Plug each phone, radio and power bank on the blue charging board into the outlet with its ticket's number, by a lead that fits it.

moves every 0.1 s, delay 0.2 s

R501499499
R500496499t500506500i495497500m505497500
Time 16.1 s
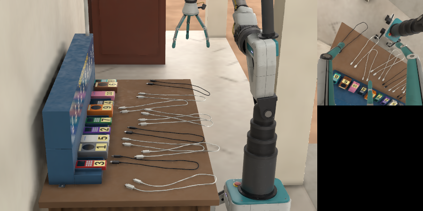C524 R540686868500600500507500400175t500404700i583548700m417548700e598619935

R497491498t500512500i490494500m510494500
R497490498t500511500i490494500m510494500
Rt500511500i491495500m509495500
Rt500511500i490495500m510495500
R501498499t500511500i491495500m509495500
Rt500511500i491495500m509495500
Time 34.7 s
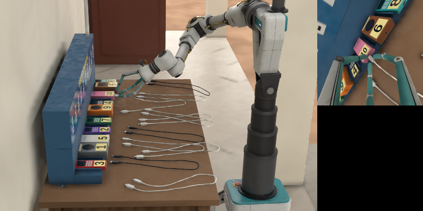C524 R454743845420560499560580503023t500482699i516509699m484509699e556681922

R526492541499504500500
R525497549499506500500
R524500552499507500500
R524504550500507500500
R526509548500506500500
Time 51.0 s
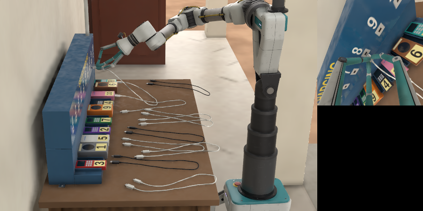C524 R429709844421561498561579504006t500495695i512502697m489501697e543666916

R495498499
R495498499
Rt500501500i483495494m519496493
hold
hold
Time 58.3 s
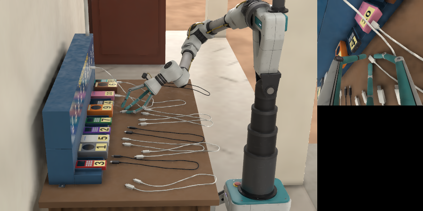C524 R463756824423561478558580516028t500479699i518510699m483510699e556689918

hold
Rt500504500i496500500m503499500
Rt500504499i494499499m505498499
Rt500508498i489495497m511495497
Rt500513496i484491494m516492494
Ri484492494m515492494
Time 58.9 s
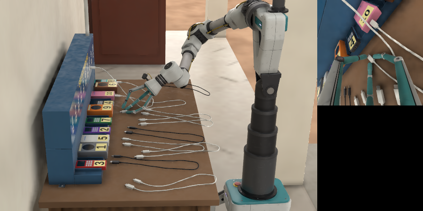C524 R463757824423561478558580516021t500483699i514507699m485508699e556689918

Rt500494503i502505502m498504502
R500499499t500491504i501506502
R500501499t500499501i494501499m505501499
R501502499t500510496i486493495m513494495
Rt500513495i482491493m517491493
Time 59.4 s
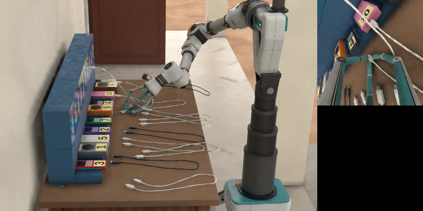C524 R463757824423561478558580516017t500486699i513507699m486507699e556689918

Rm517493494
Rt500504499
Rt500504499
Rm517495494
Ri483494494
hold
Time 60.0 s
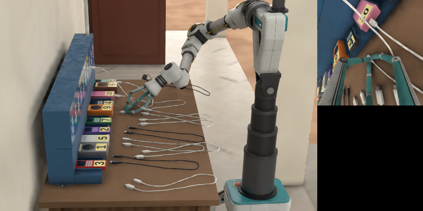C524 R463758824423561478558580516006t500497695i511502698m488503698e556689918

R502494499t500506498i480493492m520493493
R505485500t500507498m521493493
R508471500i479493492
R510459500m521492492
R512449501t500507498i479492492
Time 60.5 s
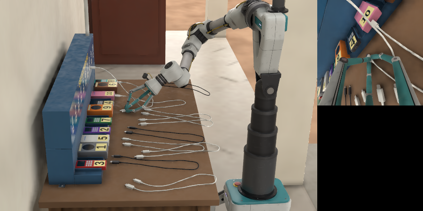C524 R464755824423561479558580516005t500497696i511502698m488503698e556689918

R512442505500502500500
R511446517500504500500
R508458535501505500500t500507497
R504474551501505500500
R502487561500504500500e536472538
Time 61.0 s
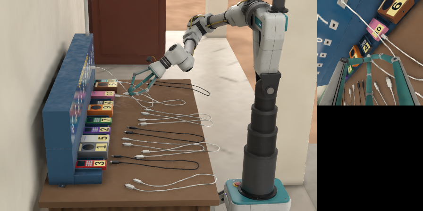C524 R468733828423560480559580514005t500498696i511502699m488502698e557680924

R500494564500504500500m522492492
R499497565500504500500
R498499564500504500500
R498499564500505500500i478492491
R498498564500505500500
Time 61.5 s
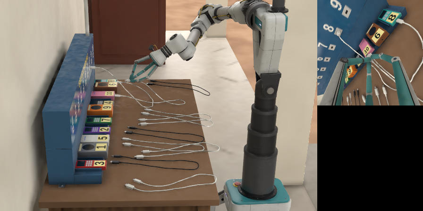C524 R469728856422561486560579511004t500498696i511502699m488502699e571668939

R498498564501505500500
R493493561501504500500m522492491
R483484554500504500500
R471472539500504500500
R461463521500505500500
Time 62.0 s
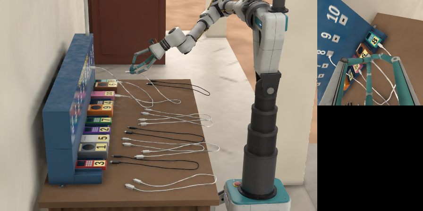C524 R467728885421561492561579507004t500498696i511502699m488502699e587659949

R453459507500505500500
R448461498501505500500e464500486
R447469496501504500500e461501483
R448479496e461501481
R454489497e467503482
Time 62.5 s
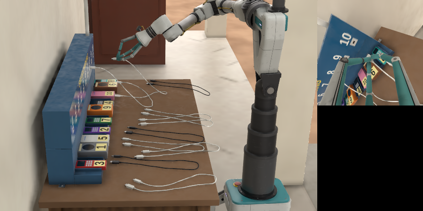C524 R447713893421561497561579502004t500498696i511502699m488502699e582656947

R463495498t500506498e474503485
R476498498
hold
R497498498500500501500
hold
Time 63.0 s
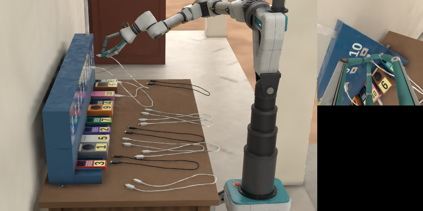C524 R430709892421561498561579502005t500498696i511502699m488502699e567657939

hold
R504507500
R507517500
R511530501
R512539501
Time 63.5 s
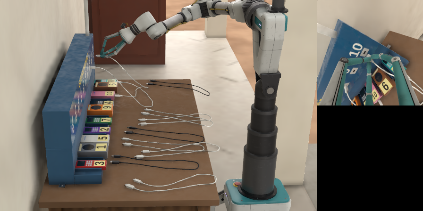C524 R430711892421561498561579502005t500498696i511502699m488502699e566658939

R513548501
R514552500
R511549500
R508542500
R504531500
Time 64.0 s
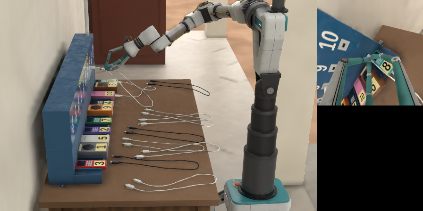C524 R435730893421561498561579502005t500498696i511502699m488502699e569664939

R502522499t500505498i484494494m517494494
R501511499t500502499i494498498m506498498
Rt500499500i501500500m499500500
Rt500499500i501501500m499501500
Rt500498500i501501500m499501500
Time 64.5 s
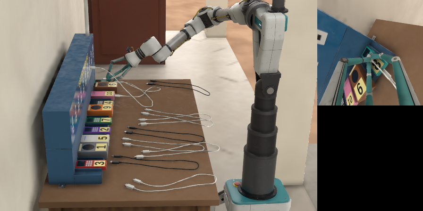C524 R436742893421561498561579502006t500497696i512502699m487503699e569671937

Rt500498500i501501500m499501500
Rt500492501i504503500m496503500
Rt500488502i505505500m495505500
Rt500489502i503505500m498505500
Rt500493502
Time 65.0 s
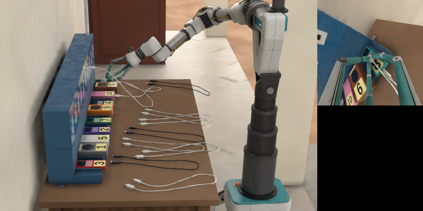C524 R436742893421561498561579502017t500490697i516505699m483506699e569671937

R501497499i500502500
R503491499
R506484499t500499500
R517480498
R528482497
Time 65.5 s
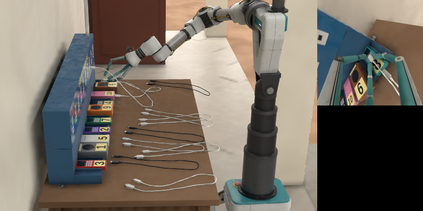C524 R436741893421561498561579502027t500480699i518510699m482510699e569671938

R532487497
R528491497
R518495497
hold
hold
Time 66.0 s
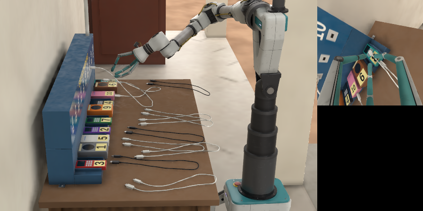C524 R447735893420561498561580502028t500480699i518510699m482510699e576666943

hold
R494500499500502500500
R486502499500505500500
R476504498500508500500
R472506498500509500500
R475509498
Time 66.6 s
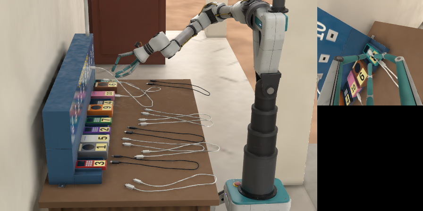C524 R446735893420561500561580500028t500480699i518510699m482510699e576667942

R481512499
R489513500
R496511500500501500500
R500507499
R501503499
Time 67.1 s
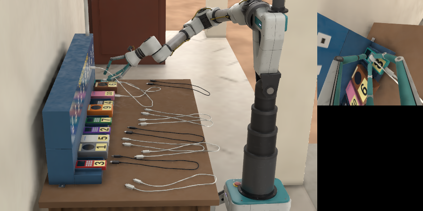C524 R435741893421561506561579495028t500480699i518510699m482510699e567672936

Rm500501500
hold
Rt500502501i498501501m502500501
Rt500501500i498501500m502500500
Rt500506498i492497498m508497498
Rt500512496i485493495m515493495
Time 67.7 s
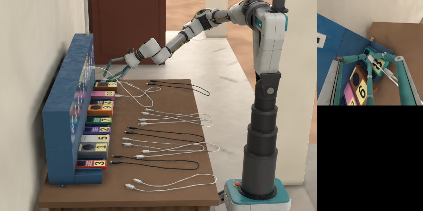C524 R435743893421561506561579495026t500480699i517509699m483508699e567673935

Rt500513496i484492494m516491494
hold
R501498499t500494504i503505502m498505502
R501500499t500492504i500504502m501505502
R501502499t500499501i493500499m508500499
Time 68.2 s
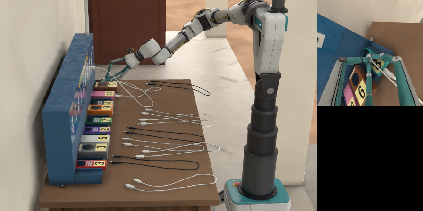C524 R435743893421561506561579495007t500494695i512503697m488502697e567674935

Rt500509496i485493495m515493494
Rt500511496i483493494m517492493
Ri484495494
Rt500503499m516496494
hold
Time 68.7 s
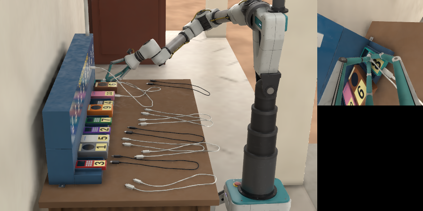C524 R435744893421561506561579495007t500495696i512502698m489502698e567674935

hold
R505490499t500505498i482495493m519494493e503493504
R509480499i481495493e506487508
R511466500500498501500m520494492
R510456500501496500500
R503446500500494500500
R495440499500494500500i480495492
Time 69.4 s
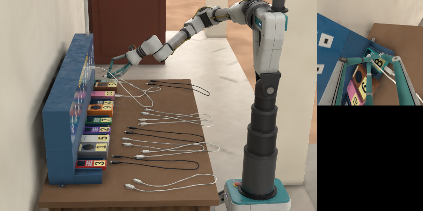C524 R438737893421561505560580496006t500496695i512502698m489502698e568670937

R488443499500494500500m520495492
R484450498500495500500
R481464498
R482476498500498500500
R487487498
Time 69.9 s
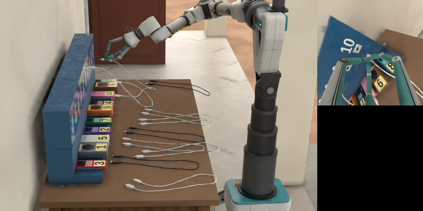C524 R434713893420561499561580501006t500496695i512502698m489502698e570660940

hold
hold
hold
Rm521495492
hold
R498497500500500499500i480496493
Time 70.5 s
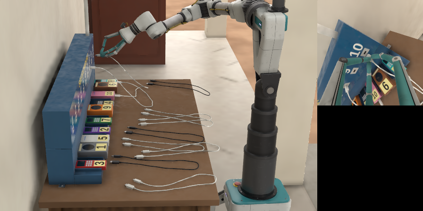C524 R429709892421561498561579502006t500496695i512502698m489502698e566658939

R495497500500499498500
R493496499500499498500
R493498498t500504499m521496492
R494498498501500499500
R494498498
R495497499i479495492
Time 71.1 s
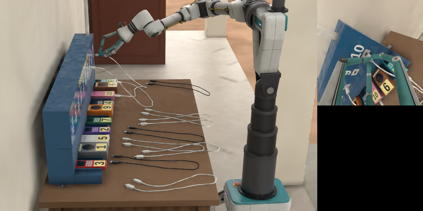C524 R427709892422562497562578502005t500496695i512502698m489502698e564658938

R495498499t500503499
Rt500502499m521494492
hold
R498499499
hold
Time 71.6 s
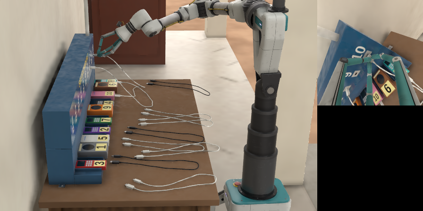C524 R425709892422563497563578502005t500498695i512504698m489504698e562658936

hold
Rt500504499i475492490m526491489
R497498499t500505498i474491489
R495496499500500497500m527491488
R494495499500500495500
R495499499500501502500t500503499i473492489m526491489
R498503499500501509500i474492489m525491489
R498503500500500504500
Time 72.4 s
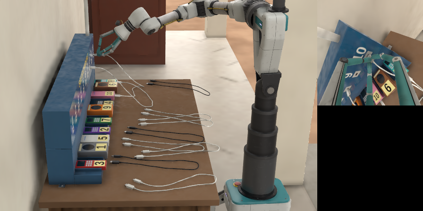C524 R424708892425566497566575502004t500499695i512504698m489504698e561657935

R495497499500500495500e491490495
R494497499500500498500i473492489
R496500498500500506500i474492489
R497502500500500503500
R494498499500500495500
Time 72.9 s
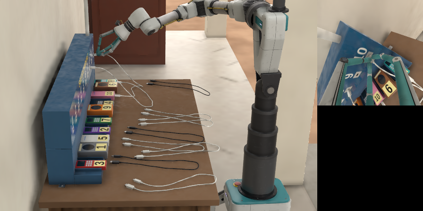C524 R424707892423564498564577502004t500499695i512504698m489504698e561656935

R495497499500500498500i473491488m526491489
R498501498500500507500
R499502499500500507500i474492489
R497500499500500500500t500502499
R498498499i473492489
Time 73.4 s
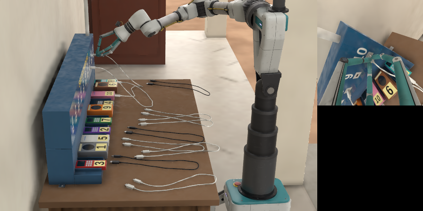C524 R423708892421561498561579502004t500499695i511504698m489504698e561657935

R501499499i474492489m526491489
hold
R501500499t500502500i473492489m528492489
Rm528492488
Rt500503499
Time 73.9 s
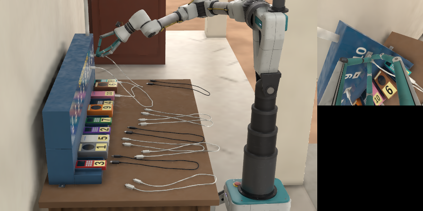C524 R423709892422562497562578502004t500498695i512504698m489504698e561657936

hold
Rt500502499i479494492m521493492
Rt500501500i493498498m507498498
Rt500499500i501500500m499500500
Rt500498500i501501500m499501500
Rt500498500i501501500m499501500
Rt500497501i501501500m499501500
Rt500492501i504503500m496503500
Rt500489503i504504501m496504501
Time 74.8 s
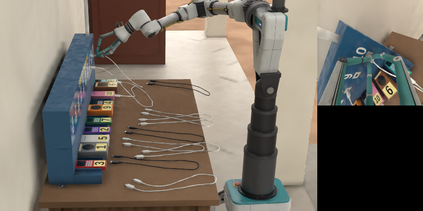C524 R423709892422562497562578502010t500496695i514505698m486505698e561657936

Rt500490503i503504501m497504501
Rt500493502i500502501m499502501
R503497499t500496501
R511492500m500501500
R522486500t500499500
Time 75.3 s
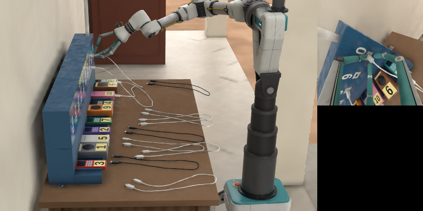C524 R423709892422562497562578502026t500482699i518510699m482509699e561657936

R537482500t500499500
R548484501t500502500i498499500m502499500
R556495503i496498499m503498499
R559509507500501499500t500509497i488494496m511493496
R554527511500503499500t500501500i499500500m501500500
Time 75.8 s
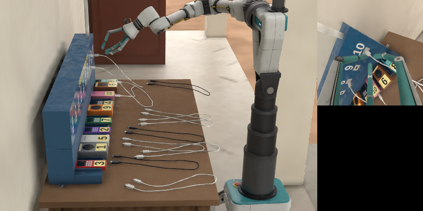C524 R436704893422562498562578502025t500482699i516509699m484510699e569655941

R546539515500504500500t500505498i493496498m507496498
R540544522500504501500t500496502i506503503m495503503
R539539530500504501500i505503502
R540527540500504500500m495503502
R541516545500504500500
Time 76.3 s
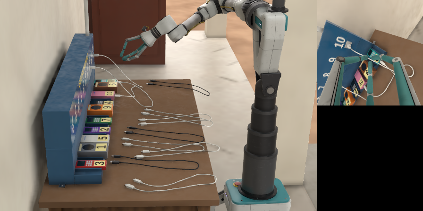C524 R458718900421562502562579499016t500485699i512507699m488507699e587654949

R542514546500504500500
R543520543500504501500
R542531535500504501500
R540540527500503501500
R536544519500503500500
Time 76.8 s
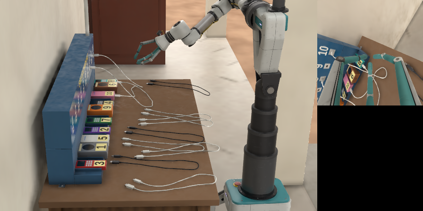C524 R476727920421561507561579495022t500483699i515509700m485509700e605647954

R531542514500503500500
R525534510
R518525506
R511514503
hold
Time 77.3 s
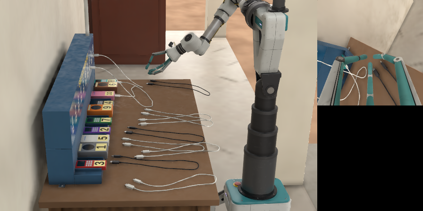C524 R490745928421561511560580492022t500483699i515509700m485509700e610646954

hold
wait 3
R500497499
R499497499
hold
hold
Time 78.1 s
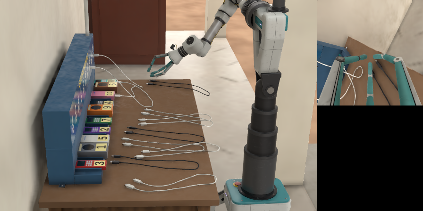C524 R492748929421561511560579492022t500483699i515509700m485509700e610646954

hold
R506503494500505500500
R511508490500510500500
R513515488500512500500
R512519491501511500500
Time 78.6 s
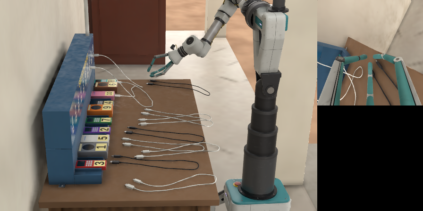C524 R493749928422561513560579490022t500483699i515509700m485509699e610646954

R508518494501507500500
R504514497
R501508498
R501504499
hold
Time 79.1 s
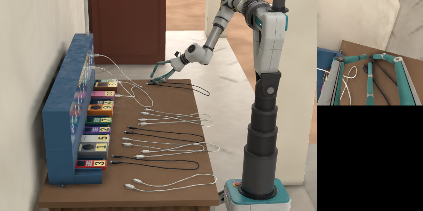C524 R496756926424561522558579483022t500483699i515509700m485509699e604653953

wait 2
Rt500505500i495500500m504500500
hold
Rt500505500i496499500m504499500
Rt500504500i496499501m504499501
hold
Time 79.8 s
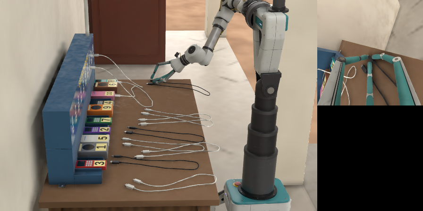C524 R496757926424561522558579483013t500487699i512506699m488506699e603653953

Rt500502499i497500499m503500499
Rt500505497i492497496m508497496
Rt500501500i497500499m503500499
Rm503501500
Rt500499501i495499499m505499499
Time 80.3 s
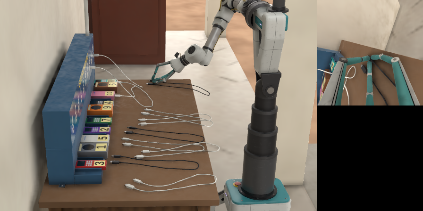C524 R496757926424561522559579483005t500493697i509503699m490503699e603653953

Rt500506497i488495495m512495495
Rt500510495i482492492m517492492
Ri483493493m516493493
Rt500507498i483493493m517493494
Rt500506498i482493493m517493493
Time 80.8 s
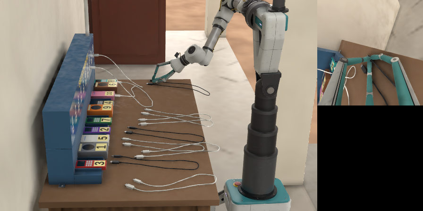C524 R496757926424561522559579484002t500496697i509503699m491502698e603653953

Rm517494493
hold
R501499500m518494493
hold
hold
